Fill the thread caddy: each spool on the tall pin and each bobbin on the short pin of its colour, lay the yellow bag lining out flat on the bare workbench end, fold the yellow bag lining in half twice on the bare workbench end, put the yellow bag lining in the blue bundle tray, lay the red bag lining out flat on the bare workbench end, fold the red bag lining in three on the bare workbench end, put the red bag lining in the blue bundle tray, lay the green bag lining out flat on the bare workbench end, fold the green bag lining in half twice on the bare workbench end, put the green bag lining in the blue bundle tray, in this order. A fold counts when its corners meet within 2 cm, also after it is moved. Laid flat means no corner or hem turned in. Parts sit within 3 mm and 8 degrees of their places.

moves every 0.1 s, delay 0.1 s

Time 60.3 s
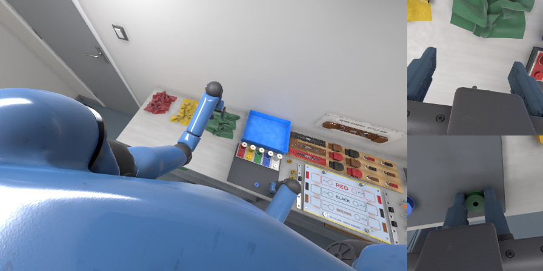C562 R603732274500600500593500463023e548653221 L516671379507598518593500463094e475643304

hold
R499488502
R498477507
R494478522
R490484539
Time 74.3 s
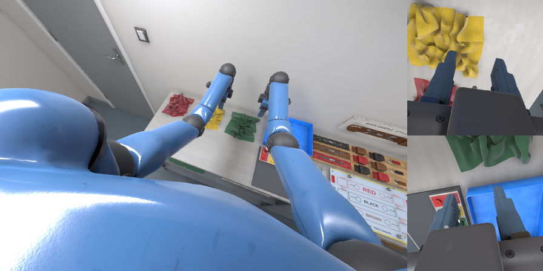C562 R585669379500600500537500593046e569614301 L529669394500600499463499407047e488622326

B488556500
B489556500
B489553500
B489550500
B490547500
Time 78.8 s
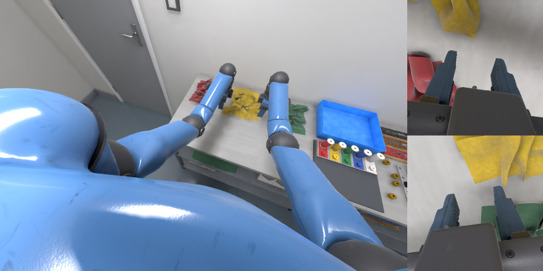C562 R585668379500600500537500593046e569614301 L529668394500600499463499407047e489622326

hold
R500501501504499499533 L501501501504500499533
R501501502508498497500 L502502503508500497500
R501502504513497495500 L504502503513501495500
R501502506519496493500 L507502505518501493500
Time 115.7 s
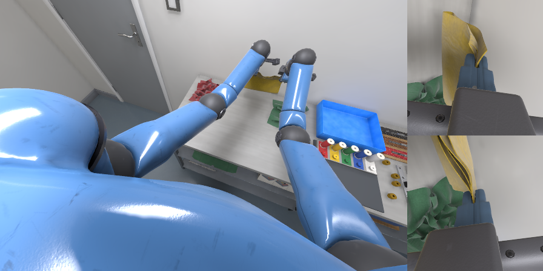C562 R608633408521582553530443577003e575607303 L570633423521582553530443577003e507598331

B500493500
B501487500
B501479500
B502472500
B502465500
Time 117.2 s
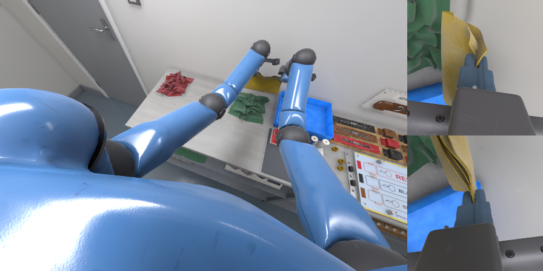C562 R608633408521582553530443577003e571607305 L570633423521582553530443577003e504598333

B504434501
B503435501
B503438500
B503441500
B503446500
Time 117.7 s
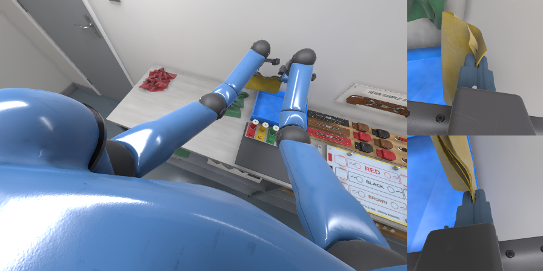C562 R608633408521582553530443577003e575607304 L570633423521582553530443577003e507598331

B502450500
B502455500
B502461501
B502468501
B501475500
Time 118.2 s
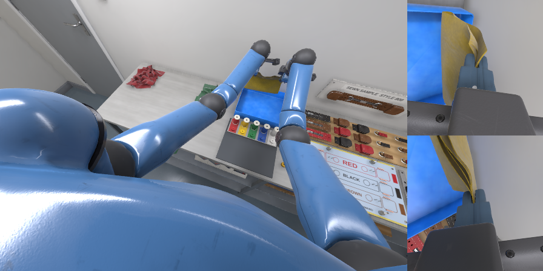C562 R607633408520582553530443577003e573607304 L569633423520582553530443577003e505598332

B501481500
B501488500
hold
hold
hold
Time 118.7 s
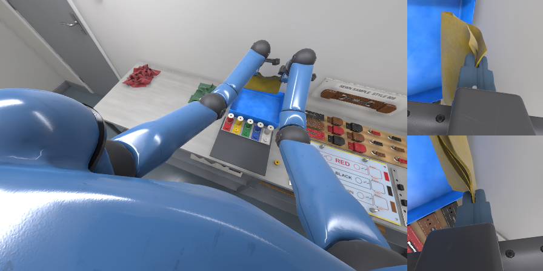C562 R608633408521582553530443577003e575607303 L570633423521582553530443577003e507598331

hold
hold
hold
R505506503 L505505503503500499500
R509512507 L509512508507500497500
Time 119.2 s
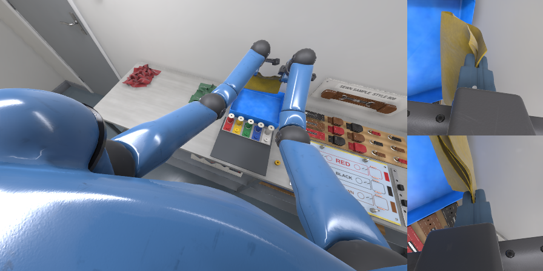C562 R608634409521582553530443577003e575607304 L570633424521581554530442576003e507598331

R514520512499501500500 L514521512512500495500
R517527513 L517527514515501494500
R512535506498500501500 L513535506512501496500
R505541496497500502500 L506541496
R498542485495500502500 L498541485498500500500
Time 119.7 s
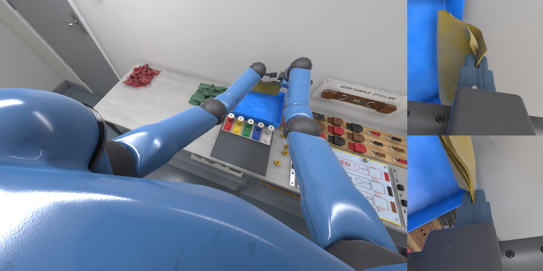C562 R615650412520585550532447578003e579599306 L577651427527568568526427563003e508602328

R492539478492500503500 L492538478492500503500
R489535474490500504500 L489536475488500505500
R489533473489500504500 L488534474486500505500
R490532474490500504500 L489531474487500505500
R490530475490500504500 L490529475489500505500
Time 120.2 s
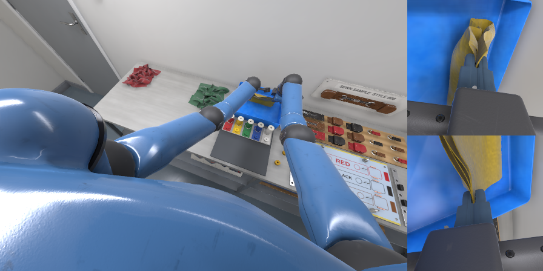C562 R610670399514593535535463586003e578607303 L572670414521582553531443576003e506609325

R490527476491500503500 L491527476490500504500
R491524477492500503529 L491525477491500503529
R492521480493500503500 L492522480492500503500
R494517485495500502500 L494516485494500503500
R497509491497500501500 L496510491496500502500
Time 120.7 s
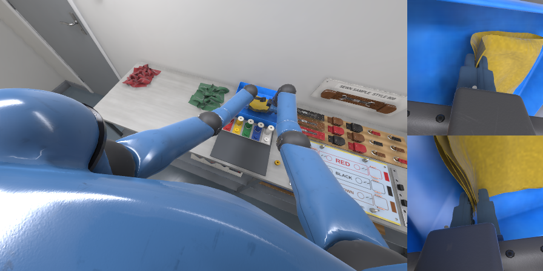C562 R605683388509597522536477590025e577612300 L567683403515591539534458584012e505612323

L499503497
R500497500 L500497500
R499497499499500500500 L500497499499500500500
R498497495497500501500 L498497495496500501500
R496496491495500502500 L496497491493500503500
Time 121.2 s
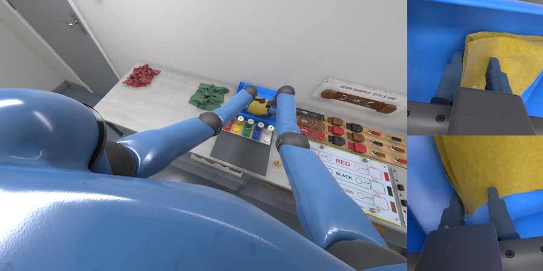C562 R605683386508598518536480591032e577612300 L567683402514592536534462586032e505612323

R496491489493500503500 L496491489491500504500
R496483489493500503514 L496481489489500504514
R498466491496500502500 L495466492488500504500
R500455492498500501500 L494454495488500505500
R501459493 L494459496490500504500
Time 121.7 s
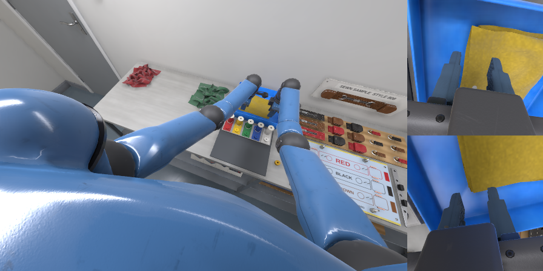C562 R603669381504599510537489592032e577613299 L564669397507598516537482591046e507604327

R501473494 L495472496493500503500
R500487497 L497486498496500502500
R500496499
hold
R500500500
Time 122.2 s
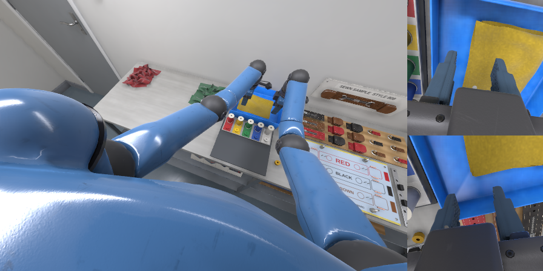C562 R603662380504599509537490592046e577614298 L563662396504599510537490592046e508599330

hold
hold
hold
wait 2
R499499501 L499500500
L498500500
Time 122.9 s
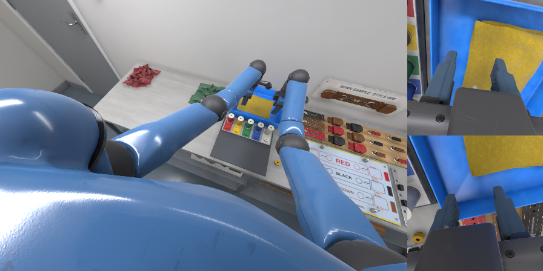C562 R603662380504600509537490592046e577613299 L563662396504599510537490592046e508599330

hold
R499500499
hold
R498500500 L498499500
R491499503499500500500 L489499502499500500500
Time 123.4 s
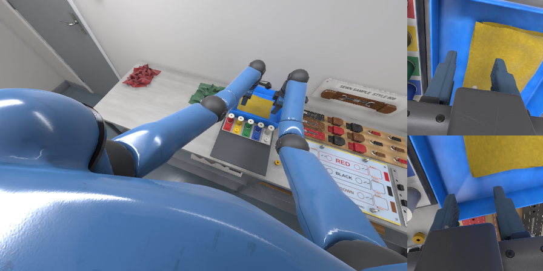C562 R603662380504599509537490592046e577614299 L562662396504599510537490592046e508600330

R480498506498500500500 L477499504498500501500
R465498510497500501500 L460499507497500501500
R454498513496500502500 L447498509496500501500
R450496515496500502500 L442497509495499502500
R452496514496500501500 L445497509495499502500
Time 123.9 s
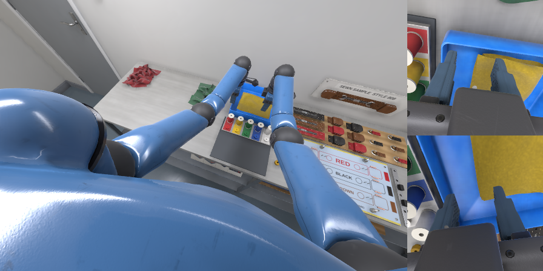C562 R584661386501600503537496593046e569606305 L540661400502600504537496593046e496611331

R464498510497500501500 L459498506497500502500
R477499507 L474498504498500501500
R490499503499499501500 L488499501499500501500
R498499500
hold
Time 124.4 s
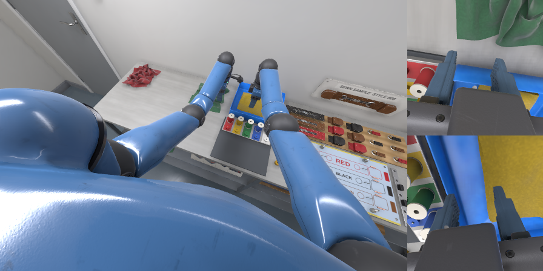C562 R572660389500600500537500593046e563598310 L527660403500600500537500593046e489614333

hold
B500501500
B500503500
B500508500
B500513500
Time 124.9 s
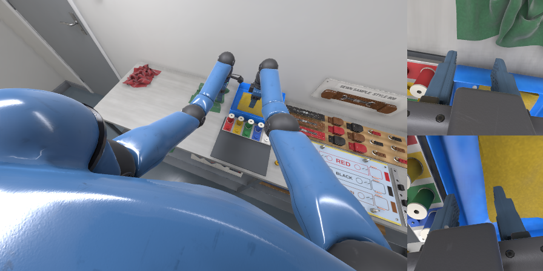C562 R572660390500600500537500593046e563598310 L526660403500600500537500593046e489614333

B499518500
L498500501 B499523500
B499528500
B499532500
B498537500
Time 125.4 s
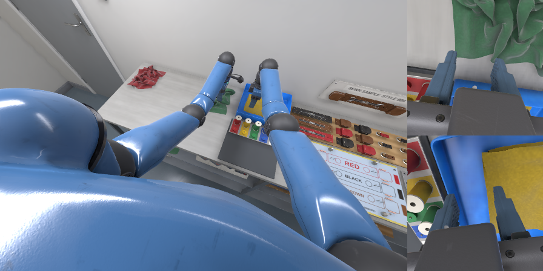C562 R572660389500600500537500593046e565599310 L527660403500600500537500593046e491614332

B498541500
B498545500
B499548501
B498552501
B498555500
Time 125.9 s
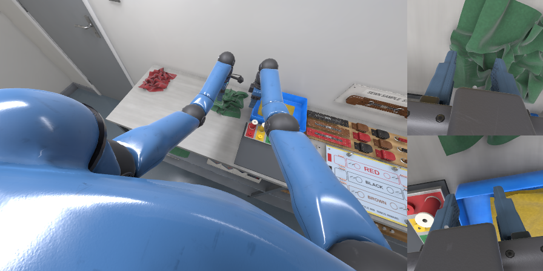C562 R572660389500600500537500593046e566599309 L527660403500600500537500593046e492614332

B498558500
B498561500
B498563500
B498564500
B498565500
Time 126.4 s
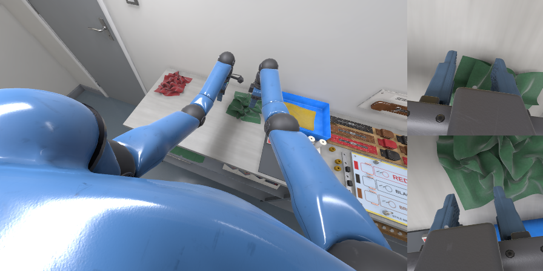C562 R572660389500600500537500593046e563599310 L527660403500600500537500593046e490614333

B497566500
B497566500
B497566500
B498566500
B498566500
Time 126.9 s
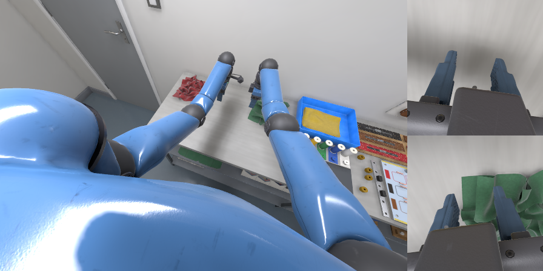C562 R572660389500600500537500593046e563599310 L527660403500600500537500593046e489614333

B498565500
B498563501
B498560501
B497558500
B497556500
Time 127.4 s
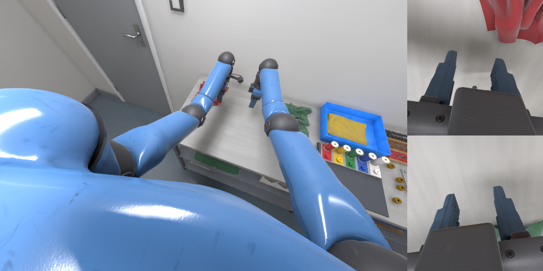C562 R572660389500600500537500593046e566598309 L527660403500600500537500593046e493614332

B498553500
B499549500
B499546500
B498542500
B498538500
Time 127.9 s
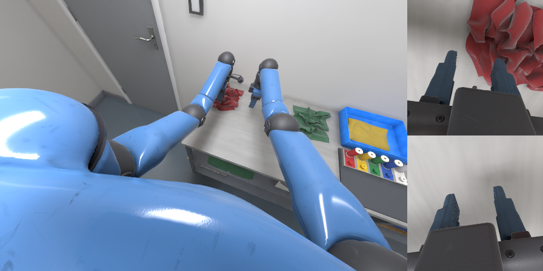C562 R572660389500600500537500593046e564598310 L527660402500600500537500593046e490614332

B499533500
B499529500
B499524500
B499519500
B500513500
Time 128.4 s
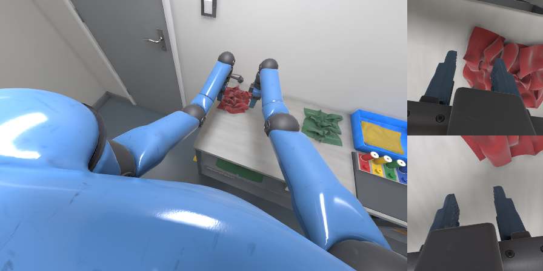C562 R572660389500600500537500593046e564598310 L527660403500600500537500593046e490614333

B500508500
B500504500
hold
hold
hold
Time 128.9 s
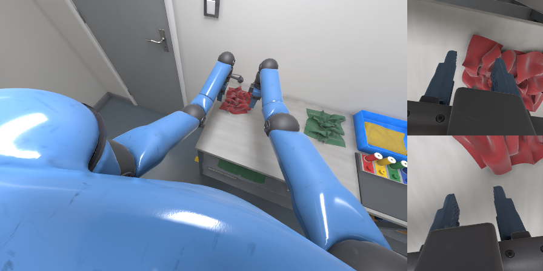C562 R572660389500600500537500593046e563598310 L527660403500600500537500593046e489614333

hold
hold
R500501501503498499533 L500501501503501499533
R500503503506496498500 L502503501506502497500
R499505504510494497500 L503506501510503496500
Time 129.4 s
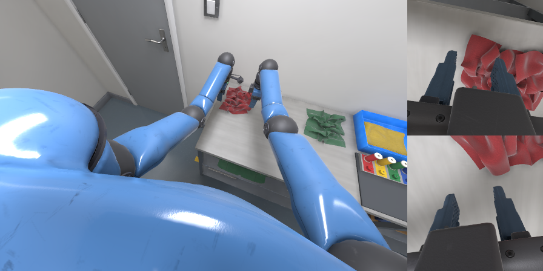C562 R572661390501600504534496594046e563603308 L527661403502600505538495592052e489617331

R498506506515491496500 L504507503514504494500
R498509507519488495500 L505509504517505492500
R497510509522487495500 L505510504520506490500
R496510510524486496500 L506510504522506489500
R495510510525486497500 L506509504522507489500
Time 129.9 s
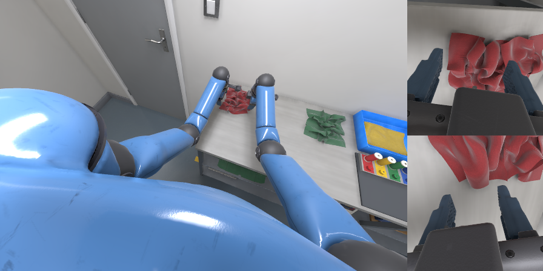C562 R571666395504589545508455589077e561625292 L531667405522589540543455578079e481634316

R496509509524486499500 L507509504521507488500
R496509509523487500500 L507510504519506488500
R496515511518490501500 L507515506515504491500
R496522512512493501500 L507521508510503494500
R498524511 L506523508505502496500
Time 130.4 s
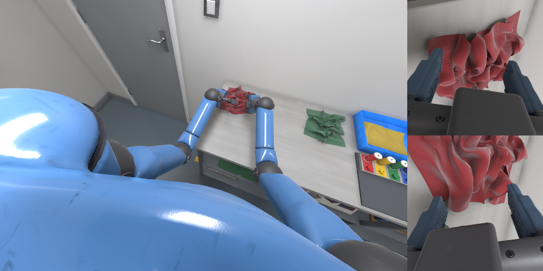C562 R568675401493570571493429570079e562636280 L534675409540570559539429558079e474643304

R499521505 L504520504
R501511493501504500500 L499511495500498500500
R504503479500509500500 L494504483500496500500
R506504462499514500500 L490505470499494500500
R506504450499517500500 L487505461499492501500
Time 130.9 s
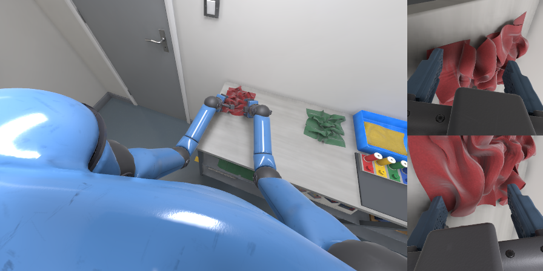C562 R570678394502569572501428569078e560641272 L533678403538569562535427559078e472646298

R504504444499517500500 L484505455499492501500
R502504442499516500500 L482505453499493500500
R498504441499514500500 L481505452499494500500
R494504441499512500500 L481505451499495501500
R490504442499510500500 L481505451499496501500
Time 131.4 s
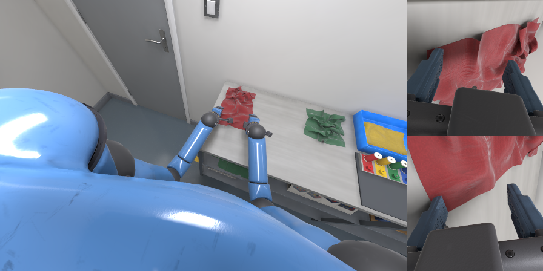C562 R569678363521569569520428566079e555652244 L524678378530569566528427563078e460653276

R488504442499507500500 L480505451499497501500
R486504443499505500500 L480505450498498501500
R484504444499504500500 L480505450
R482504445 L480505451499499500500
R482504448 L480504454
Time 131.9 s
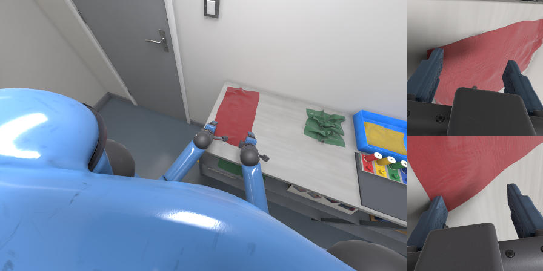C562 R561678332526569568525427564078e556652215 L513678352528569567526427564078e443652255

R486504459 L484504463499499501500
R490503471 L489503474
R495496484 L494496486
R497489491499501501500 L496489491
R494487485 L493488483
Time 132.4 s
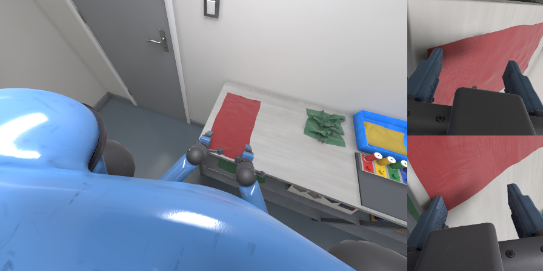C562 R555675317526569567526428564079e561650203 L507675337527569567526428564079e432648247

R490491474 L488491473
R491495475 L488495473
R493498482 L492497481
R497500492 L497499491
hold
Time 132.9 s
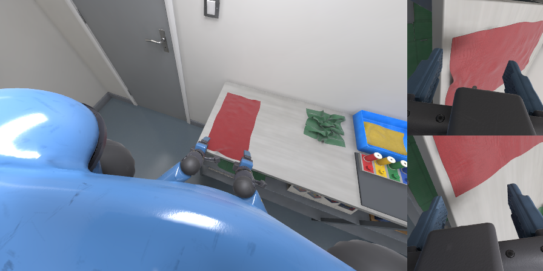C562 R551673308527569567526428564079e568647198 L503673328527569567526428564079e421644246

hold
R500500500
hold
hold
R500500499 L500500499
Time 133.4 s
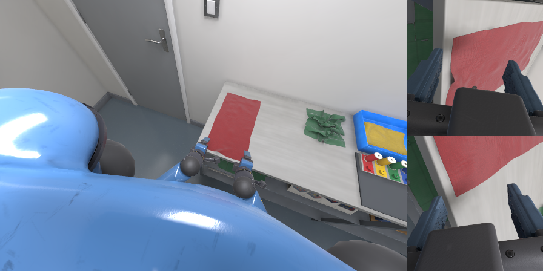C562 R551673308527570567526428564079e568647197 L503673328527570567526428565079e421644245

R500500499 L501500499
R500500499 L501500499
hold
hold
R501512501500500500494 L501512501500500500496
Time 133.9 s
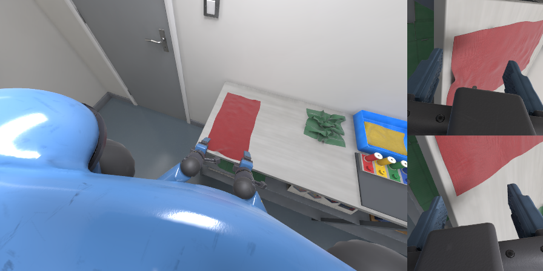C562 R551673308527570567526428564079e568647197 L503673327527570567526428565079e421644246

R502526503 L502526503
R502536504 L503536504
R502540505 L503541504
R502534503 L502534502
R500523499 L500523499
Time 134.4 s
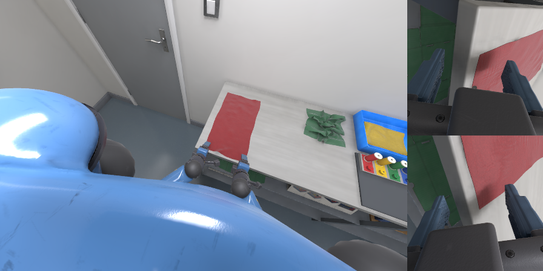C562 R552693309527570567526428564073e567647196 L505693329527570567526428565075e422645246

R497511491 L496512491
R494503484 L493504484
R493502480 L491502480
R495501483499500500485 L492501483499500500484
R499498495 L497498495
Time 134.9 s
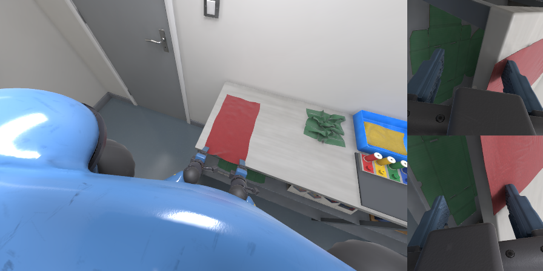C562 R550694303527569567526428564073e573645194 L502694322528569567526427564076e415642248

R503494507499500500466 L502494507499500501465
R505489513 L506489514
R506489512499500500478 L506487513499500500461
R503487507 L504485507
R500484501499500500483 L500484500500500500468
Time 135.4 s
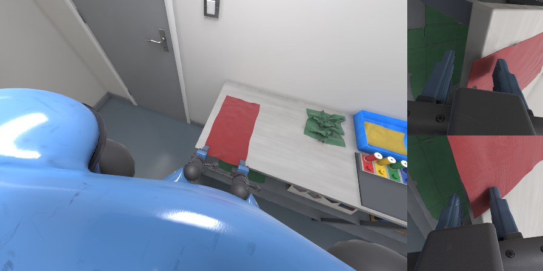C562 R552688307527570567526428565029e569646195 L504687326527570566526428565030e420644245

R498486495500500500500 L497486495
R497490491500500500478 L496490492500500500478
R497496491 L497497492
R498502493 L498502493
R498503497 L499503496
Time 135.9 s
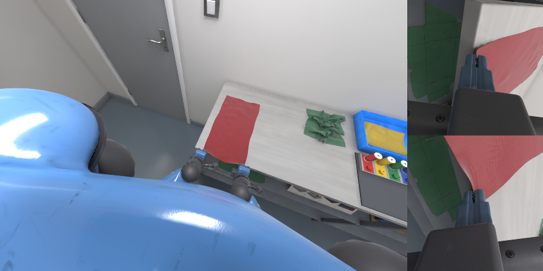C562 R550685303527570566526428565002e572645194 L502685323527570566526428565002e416642246

hold
hold
hold
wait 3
R500500501
hold
